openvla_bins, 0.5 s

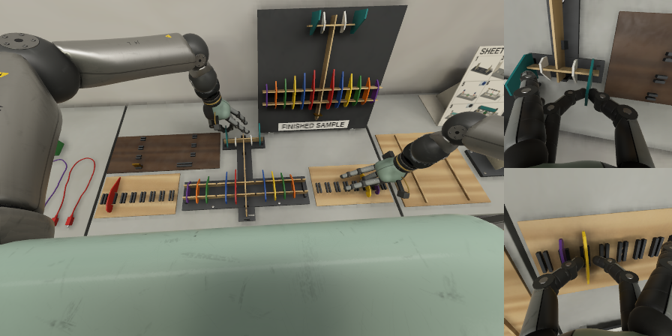R 425 56 698, -14 46 88, -99 -1 -16, 12, tips 0 -15 145, 23 102 129, 0 14 147, -23 102 129. L -103 -150 742, 14 44 89, -99 11 11, 0, tips 0 8 144, 23 -84 143, 0 -8 146, -23 -78 145. Base. Camera 683, 0 -45 -89

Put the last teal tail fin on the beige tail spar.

126 128 128 128 128 128 23 128 128 128 128 128 128 128 128 128 128 128 128 128 128 128 128 128 128 0 128 128 128 128 128 128 128 128 128 128 128 128 128 128 128
